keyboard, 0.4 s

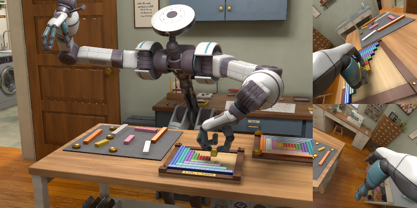R -489 125 1848, 0 100 0, -46 0 -89, 119, tips 21 -14 152, 30 130 154, 6 130 155. L 200 470 1246, -2 100 6, 98 3 -22, 6, tips 24 -38 133, 26 -75 136, 9 -56 79. Base. Camera 1383, 0 23 97, 100 1 0

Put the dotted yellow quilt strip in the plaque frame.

L> f8 s1 i1 x6
